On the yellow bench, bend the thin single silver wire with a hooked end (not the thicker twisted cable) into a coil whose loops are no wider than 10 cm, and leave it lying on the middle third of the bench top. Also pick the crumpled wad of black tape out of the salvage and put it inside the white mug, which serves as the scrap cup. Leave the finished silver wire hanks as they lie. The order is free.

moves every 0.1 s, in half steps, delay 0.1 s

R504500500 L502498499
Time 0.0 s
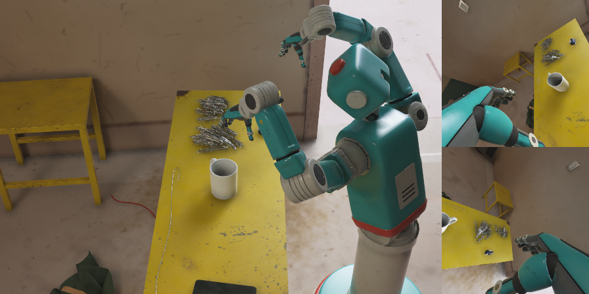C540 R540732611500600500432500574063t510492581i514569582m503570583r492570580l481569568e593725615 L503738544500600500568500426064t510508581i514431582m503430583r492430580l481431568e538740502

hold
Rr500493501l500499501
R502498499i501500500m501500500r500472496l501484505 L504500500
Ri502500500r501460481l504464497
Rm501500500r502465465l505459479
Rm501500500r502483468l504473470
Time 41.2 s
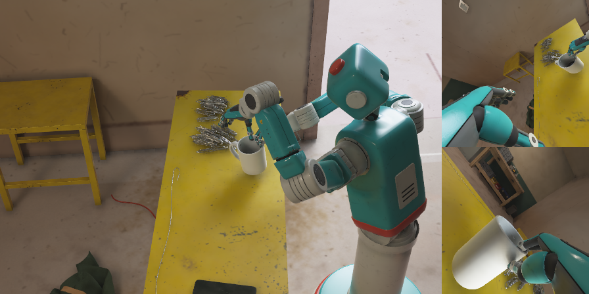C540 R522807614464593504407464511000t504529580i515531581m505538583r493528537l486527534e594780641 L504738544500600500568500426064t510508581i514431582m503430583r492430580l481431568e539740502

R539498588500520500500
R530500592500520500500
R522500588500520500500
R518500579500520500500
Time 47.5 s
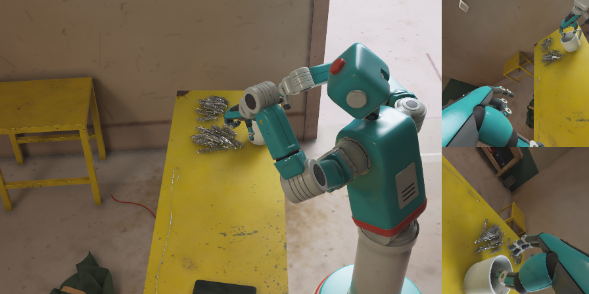C540 R524791634486598512408483534028t510512582i515550583m504550583r493527544l486526539e597763643 L504738544500600500568500427047t510508580i510431580m505472549r493474547l486474541e538740502

L482514488507488495500r500500497l501500499
L467526479511480489500
L455540476515472485500
L443556474518466481500
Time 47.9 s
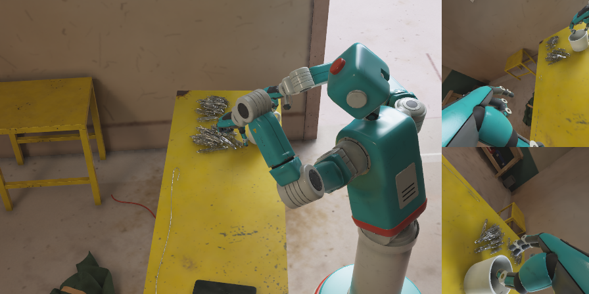C540 R524791634486598512408483534028t510512582i515550583m504550583r493527544l486526539e597763643 L498742541506600506575500434047t510508580i510431580m505472549r493474544l486474540e537743501

L435572480517464478500
L431586490515464474500
L431598505511464474500e459558515
L437606525507466475500e450564526
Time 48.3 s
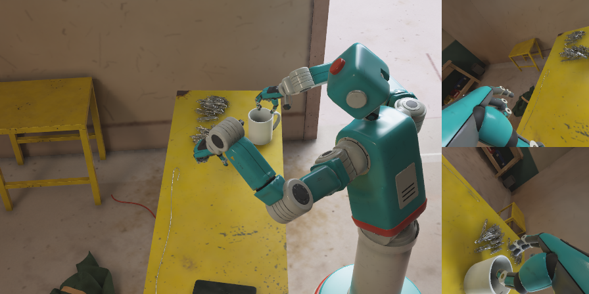C540 R524791634486598512408483534028t510512582i515550583m504550583r493527544l486526539e597763643 L484758538519596521589492455047t510508580i510431580m505472549r493474544l486474540e531753500

L441608545500470478500e446562536
L449600563493476483500e448548550
L458590576487480490500e446540562
L467574586482484499500e450534567
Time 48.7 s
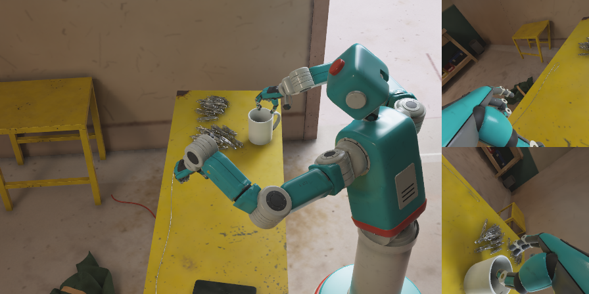C540 R524791634486598512407483534028t510512582i515550583m504550583r493527544l486526539e597764643 L472780549528593525594478474047t510508580i510431580m505472549r493474544l486474540e521765506

L474556587479488507500e456520571
L478536586478492516500e464500569
L481520578479496522500e473488564
L484506565480498526500e480484556
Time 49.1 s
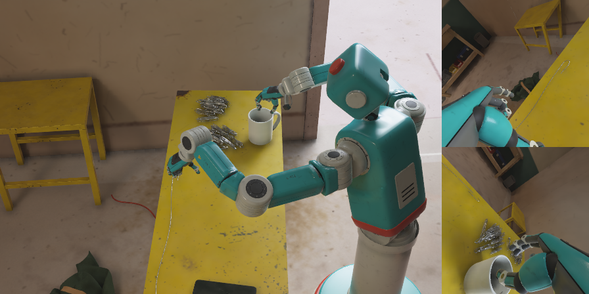C540 R524791634486598512408483534028t510512582i515550583m504550583r493527544l486526539e597763643 L465791567521597513597481485047t510508580i510431580m505472549r493474544l486474540e512769520

L488498553484498524500e483482553
L492492543488498523500e491486541
L494490531491498519500e492486534
L497492519493500514500
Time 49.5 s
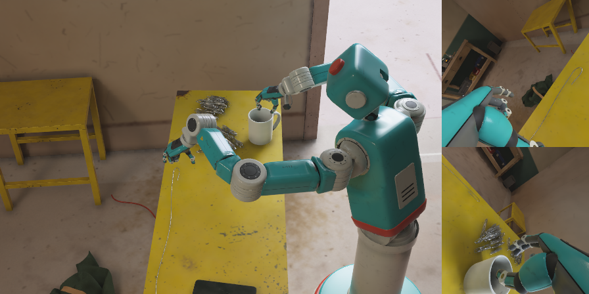C540 R524791634486598512408483534028t510512582i515550583m504550583r493527544l486526539e597763643 L462791577504600502599496487047t510508580i510431580m505472549r493474544l486474540e509765529

hold
L503496501
hold
hold
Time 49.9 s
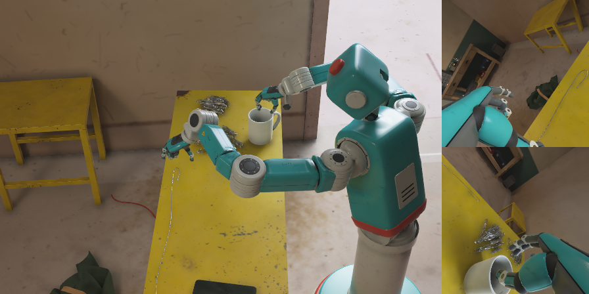C540 R524791634486598512408483534028t510512582i515550583m504550583r493527544l486526539e597763643 L461790579500600500599500487047t510508580i510431580m505472549r493474544l486474540e509764531

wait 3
L506498498
hold
hold
L504502500t500499500
L501522502t500493497i500509494
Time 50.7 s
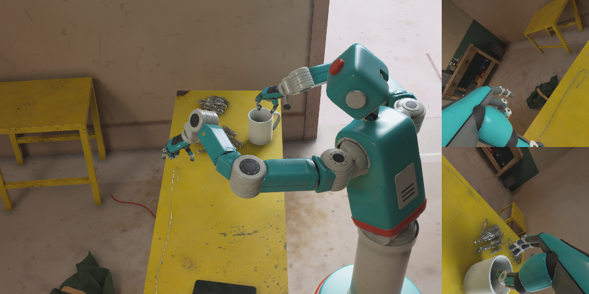C540 R524791634486598512408483534028t510512582i515550583m504550583r493527544l486526539e597763643 L461790579500600500599500487047t510508580i510431580m505472549r493474544l486474540e509764531

L494546502t500488492i500511492
L487572505i500510493
L483590507t499491495i500508497
L483598505i500504499
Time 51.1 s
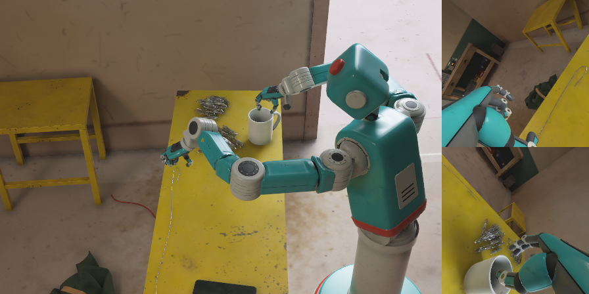C540 R524791634486598512408483534028t510512582i515550583m504550583r493527544l486526539e597763643 L460799579500600500599500487031t510498574i510442573m505472549r493474544l486474540e509767532

L483596505t500495500i500504500
L486582504i501503499
L491562504t501489498i502511497m500500498r500500498l500500499
L496534502t500499500i500503500m499500500r501500500
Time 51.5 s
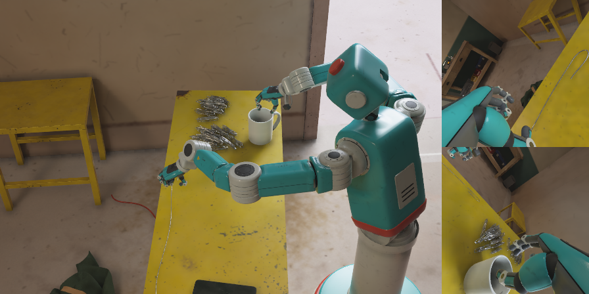C540 R524791634486598512407483534028t510512582i515550583m504550583r493527544l486526539e597763643 L456819581500600500599500487023t510492573i510447573m505472549r493474544l486474540e508774537

Lt500501500i499497501l500500501
Li499494502m500500501r500500501l500500501
hold
hold
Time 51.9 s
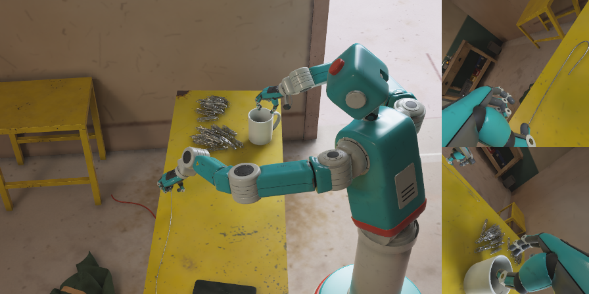C540 R524791634486598512408483534028t510512582i515550583m504550583r493527544l486526539e597763643 L455824581500600500599500487020t510490572i510448573m504472549r494474544l486474540e508776538

hold
L504516498
L504536498
L504544498
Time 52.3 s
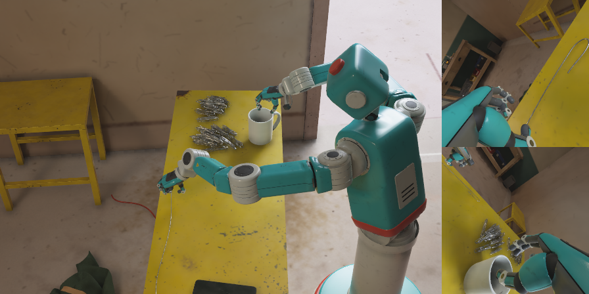C540 R524791634486598512408483534028t510512582i515550583m504550583r493527544l486526539e597763643 L455826581500600500599500487022t510491572i510447573m504472549r493474544l486474540e508777539

L504540498
L504524498
L506508500
hold
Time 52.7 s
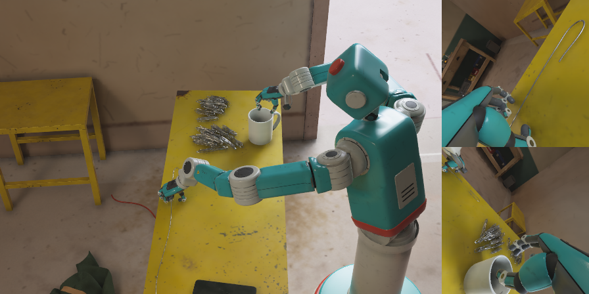C540 R524791634486598512407483534028t510512582i515550583m504550583r493527544l486526539e597763643 L455833581500600500599500487022t510491572i510447573m504472549r493474544l486474540e509781541

hold
hold
hold
hold
L504496498
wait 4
L504498500
L504500500
L504500498
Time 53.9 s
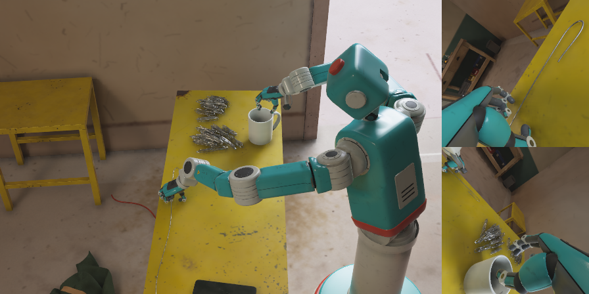C540 R524791634486598512408483534028t510512582i515550583m504550583r493527544l486526539e597763643 L455833581500600500599500487022t510491572i510447573m504472549r493474544l486474540e509781541

L504500498
L504502498
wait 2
L508500499
L518500497500502500500i499499501
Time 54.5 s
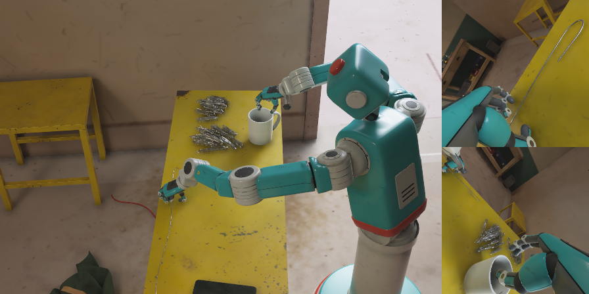C540 R524791634486598512408483534028t510512582i515550583m504550583r493527544l486526539e596763643 L455834581500600500599500487022t510491572i510448572m504472549r493474544l486474540e509781541

L529500496500506500500
L539500494500510500500
L547502493499512498500
L556502489499516498500
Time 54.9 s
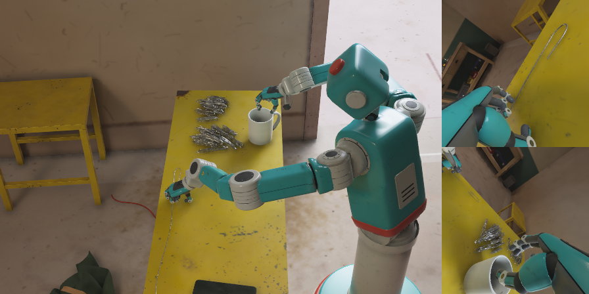C540 R524791634486598512407483534028t510512582i515550583m504550583r493527544l486526539e596763643 L460833580500600500598500482022t510491572i510446573m504472549r493474544l486474540e509780536

L564502486500518500500
L565502485500518500500i500502501
L567502483499518498500
L565502479499518498500i500503500
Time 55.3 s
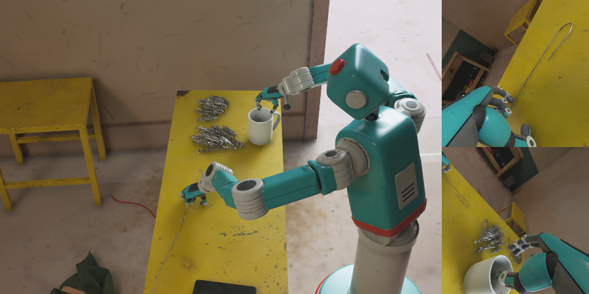C540 R524791634486598512408483534028t510512582i515550583m504550583r493527544l486526539e596763643 L472833578499600501595501470022t510491572i510446573m504472549r493474544l486474540e511779527

L564502477499518498500
L563502475499518498500
L562500472499518498500t500498500i500504500l500500499
L559502471500518500500t501494499i501507499m500500498r500500498l500500498
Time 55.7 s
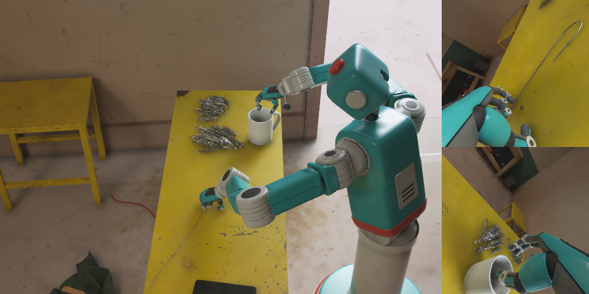C540 R524791634486598512407483534028t510512582i515550583m504550583r493527544l486526539e596764643 L485833573500600500591500458021t510490572i510448572m504472549r493474544l486474540e514777518

L554502473500516500500t500492498i501508498
L546500474500514500500t501494499i501506499m500500498l501500498
L536500478499512498500m500500498r500500498
L528500484500508500500t500507502i499492502m500500502r500500501l500500501
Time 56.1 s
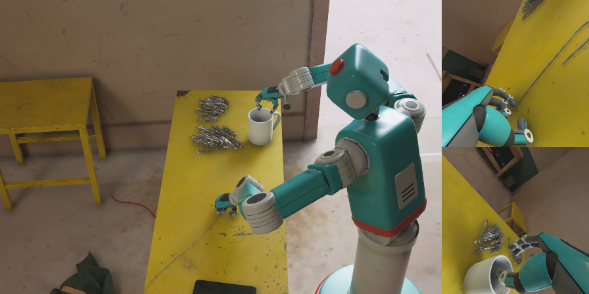C540 R524791634486598512407483534028t510512582i515550583m504550583r493527544l486526539e597764643 L496834567500600500585500448009t511483571i511456571m504471547r493474542l486474537e518774510

L518500490500506500500t499508501
Lt499509501i498490502
L503502497t499507500i499493501l500500501
Li499493501r500500501
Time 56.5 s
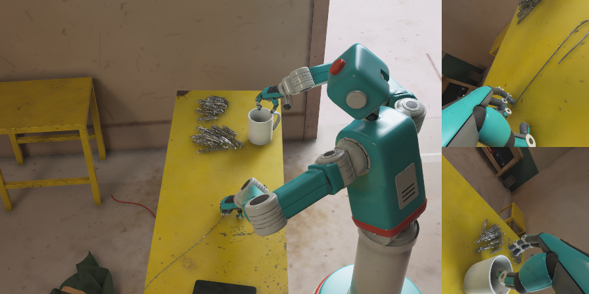C540 R524791634486598512408483534028t510512582i515550583m504550583r493527544l486526539e596764643 L498834566500600501584500445019t510490572i510449572m504472549r493474543l486474539e519773509

Lt500504500
Lt501504501
Rt500497500i500503500m500497499
Rt500491500i498509500m499487492 Li499498502
Rt500485499i497515499m499482481 Lt502502501
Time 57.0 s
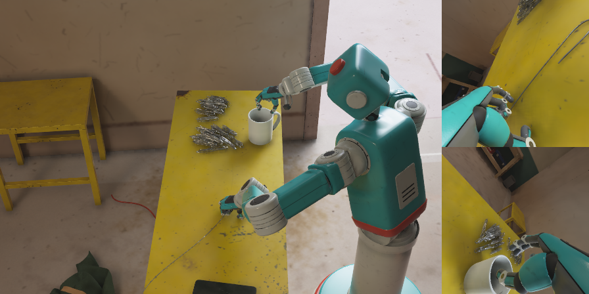C540 R524791634486598512408483534028t510512582i515551583m504550582r493527544l486526539e596764643 L498834566500600500584500445024t510492572i510445572m504472549r494474544l486474539e519773509

Rt500483498i496516498m500483471
Rt500487497i496511497 Li499499501
Rt500493498 Lt501501500i500500501
Rm500499495
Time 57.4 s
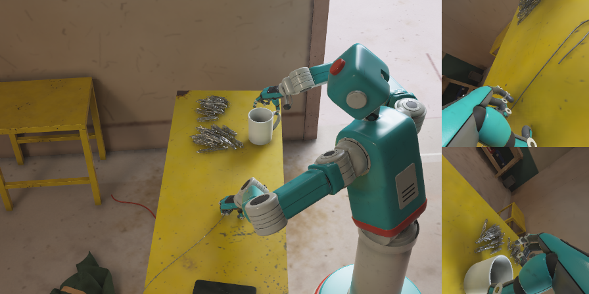C540 R524791634486598512408483534043t510495581i511568581m504529555r493527544l486526539e596764643 L498833566500600501584500445025t510493572i510445573m504472549r494474544l486474539e519773509

Rm500500497 Lt501500500
R500500496500502500500t500502499i500497498 L502502499t501502500i500499501
R497504482499504498500t500509495i500488493 L501496502
R493510464497508497500t500511492 L497488503t500502501i500499502
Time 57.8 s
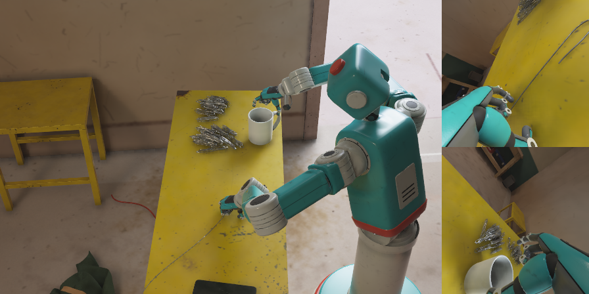C540 R524791633486598512408483535044t510494579i510567579m504529550r493527544l486526539e596764643 L498833566500600500584500445025t511493572i510445573m504472549r494474544l486474539e519773509

R488516446494512496500t500510494i500490495 L494476502t499500500
R484520431493516494500t500509496i500493498 L493468499t499499500i500501500
R479526415492518492500t500505499 L492460497i500501499
R476532402491522493500t500505499e428508443 L491454493
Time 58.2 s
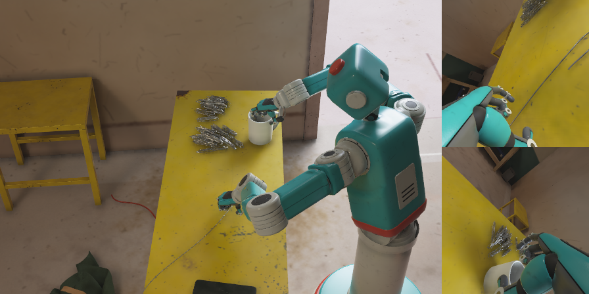C540 R521795621491599509411488544025t510507573i510553573m504529550r493527544l486526539e588764639 L496829566500600500584500445026t510494572i510445574m504472549r494474544l486474539e520772508

R474534398491524493500t500505499i501494499m500500499r500500499e427510431 L486452488502502499500i500500499
R475536400490522491500t500502500i500499500e433516424 L482458484505504496500
R479546414491518493500t500505499i501492498 L474466480508506492500
R485560433491516495500t500499500i499502500 L469472478511508491500
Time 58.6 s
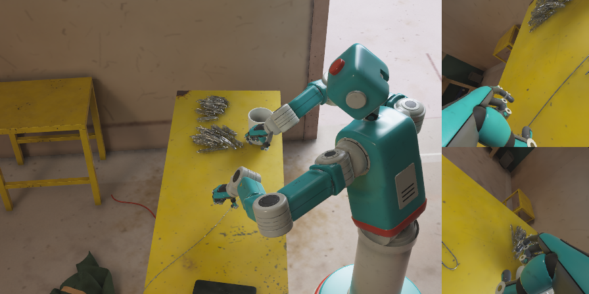C540 R515803600499600503419497558018t510511572i511549572m504529549r493527543l486526539e574766625 L493820564503600503583499444025t510493572i510445573m504472549r494474544l486474539e523768504

R492568460e481552460 L469474478512508493500
R499570483i499505501r500500501e495564478 L473478481512506493500
R502560495500500500500e503560486 L479484485510506493500
R502548499e503548488 L486488488507504495500
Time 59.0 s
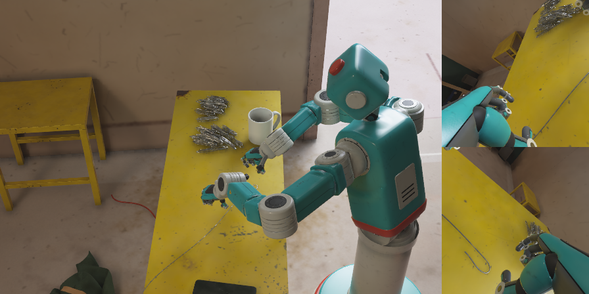C540 R514819593501600500422500563020t510510572i510551573m504529549r493526544l486526539e569779616 L486815559510599511579499439025t510493572i510445573m504472549r494474544l486474539e526766501

R503526501e503528492 L492492492504502498500
hold
R503500501
hold
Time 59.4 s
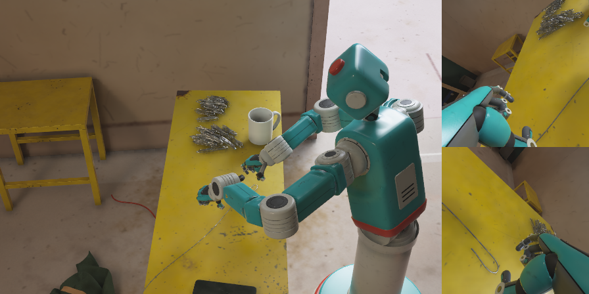C540 R513822593501600500422500563020t510510572i510551573m504529549r493526544l486526539e570783615 L484814558510599513579500438025t510493572i510445573m504472549r494474544l486474539e526766501

hold
hold
hold
L503500501
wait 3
R505518496
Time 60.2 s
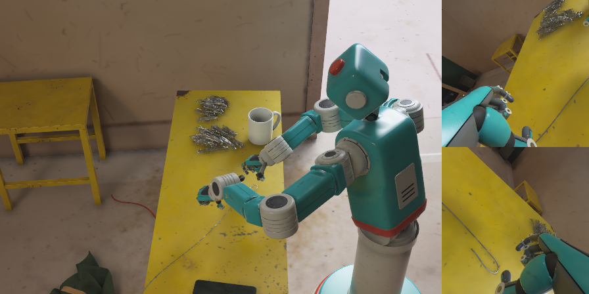C540 R513822593501600500422500563020t510510572i510551573m504529549r493526544l486526539e570783615 L484814559510599513579500438025t510493572i510445573m504472549r494474544l486474539e526766501

R505540496e506536489
R505550496499500503500e511548485
R507546495e511544485
R505528496e506526489
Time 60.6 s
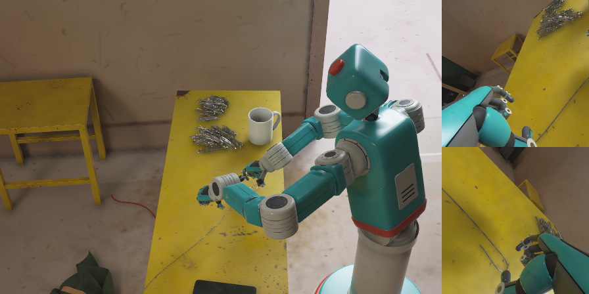C540 R514829592500600500422500563020t510510572i510551573m504529549r493526544l486526539e571789613 L484814559511599513579500438025t510493572i510445573m504472549r494474544l486474539e526766501

R504510498
hold
hold
hold
R502500499
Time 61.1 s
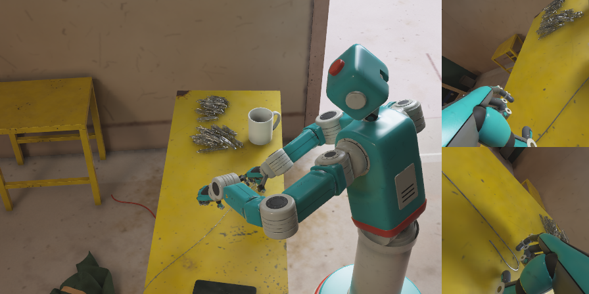C540 R514833592499600500422500563020t510510572i510551573m504529549r493526544l486526539e572792612 L484814559510599513579500438025t510493572i510445573m504472549r494474544l486474539e526766501

R502502499
R503504501
hold
R504502498
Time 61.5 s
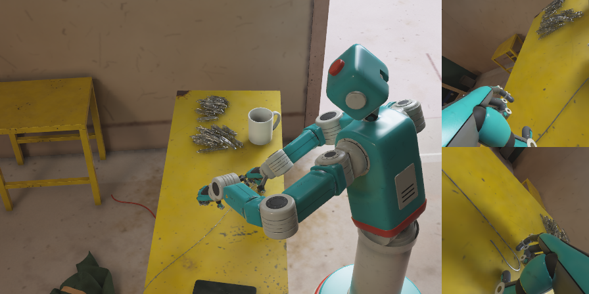C540 R514834592499600500422500563020t510510572i510551572m504529549r493526544l486526539e572792612 L484814559511599513579500438025t510493572i510445573m504472549r494474544l486474539e526766501

R504502498
Ri500500501
hold
hold
Rt501505501i500495501
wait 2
Rt501504500i501495500
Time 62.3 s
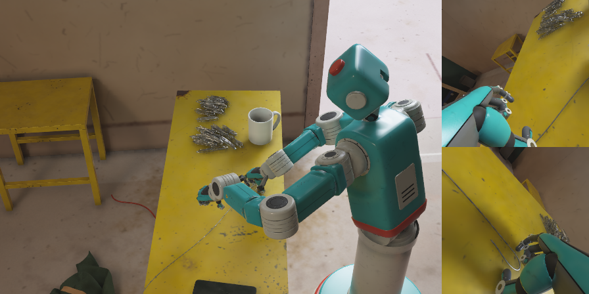C540 R514834592499600500422500563016t510513572i511549572m504529549r493526544l486526539e572792612 L484814559511599513579500438025t510493572i510445573m504472549r494474544l486474539e526766501

Ri501495500
hold
Rt500502500i500496501
Rt500502500i500496501
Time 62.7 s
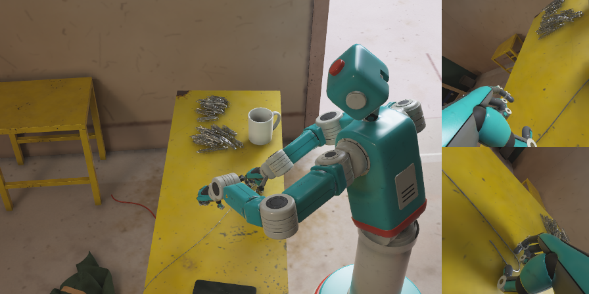C540 R514834592499600500422500563009t511517572i512543572m504529549r493526544l486526539e572792612 L484814559511599513579500438025t510493572i510445573m504472549r494474544l486474539e526766501

R503502501t500503501i500496501
Rt500498500i500496500
Ri500495500
hold
R504502498
Ri500496501
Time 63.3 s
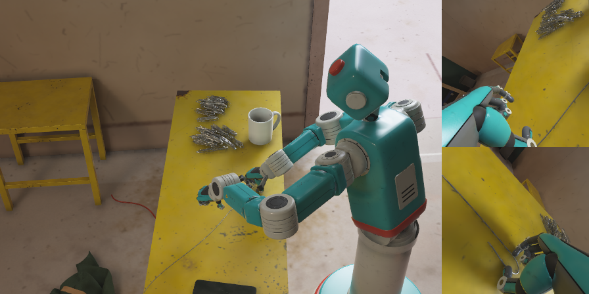C540 R514834592499600500422500563009t511515572i512539572m504529548r493526544l486526539e572792612 L484814559511599513579500438025t510493572i510445573m504472549r494474544l486474539e526766501

R504500498
Rt500505499i500498499r500500499
R504502498i500498499m500500499r500500498l501500499
Rt500506499m500500498
Rr500500498l500500498
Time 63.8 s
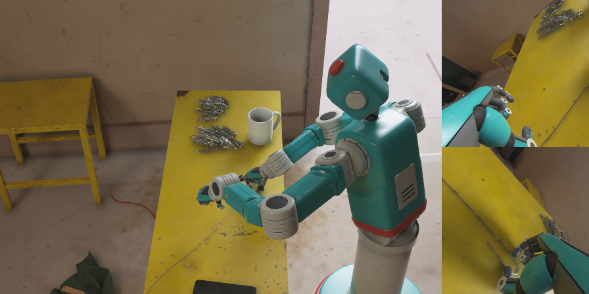C540 R514834592499600500422500563009t511515572i512539573m504529548r493526543l486526539e572792612 L484814559511599513579500438025t510493572i510445573m504472549r494474544l486474539e526766501

hold
Rm500500499
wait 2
R503498501
R503496501502500499500
R502492499504500498500r500501499
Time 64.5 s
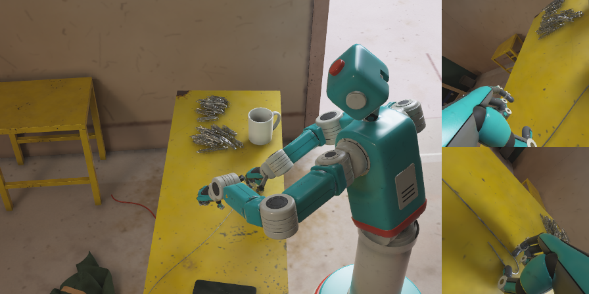C540 R514834592500600500422500563008t511516572i512540573m504529546r493526541l486526537e572792612 L484814559511599513579500438025t510493572i510445573m504472549r494474544l486474539e526766501

R502486499
R504478498503500497500i501496498
R504472498505500496500
R501462497508500494500
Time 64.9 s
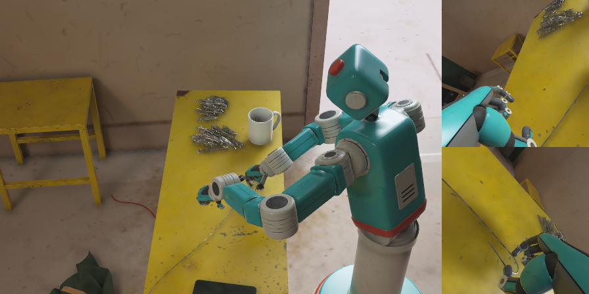C540 R514831592502600502422500563008t511516572i512540574m504529546r493527540l486526537e571791612 L484814559510599513579500438025t510493572i510445573m504472549r494474544l486474539e526766501

R498456496508500494500
R498452494508500494500
R500452496510500493500
R500452496510500493500
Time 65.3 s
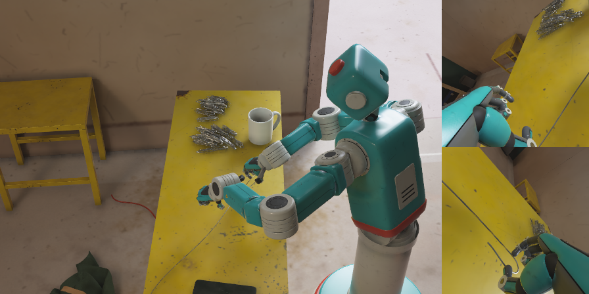C540 R514822591506599508422499563008t511516572i512540574m504529546r493527540l486526537e569786610 L484814559511599513579500438025t510493572i510445573m504472549r494474544l486474539e526766501

R501462497507500495500e487466490
R502480499503500497500
hold
hold
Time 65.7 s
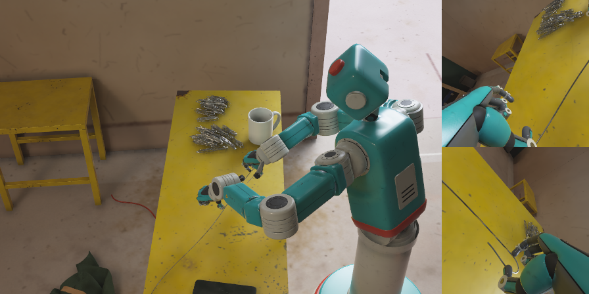C540 R513816591509599513422499563008t511516572i512540573m504529546r493527540l486526537e567780608 L484814559510599513579500438025t510493572i510445573m504472549r494474544l486474539e526766501

hold
L506506498498498501500t500495500i500505500
L509516496498494501500
L515526494499492503500i501505500
L517534495497490503500
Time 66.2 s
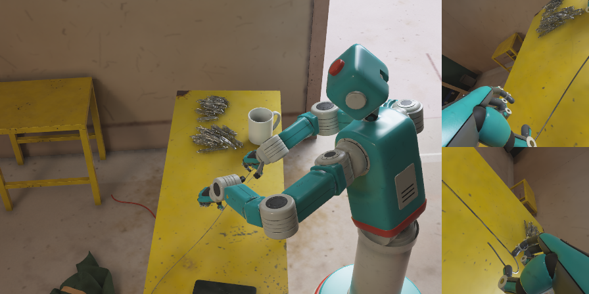C540 R513816591509599513422499562008t511516572i512540573m504529546r493527540l486526537e567780608 L485816558510599512580500440021t510490572i510448573m504472549r494474544l486474539e526766501

L516536496497492503500
L514536498498494501500t500504500
L511532500t500496499i500507498m500500499r500499499
L505524502t500499500i500501500m499500500r500499500
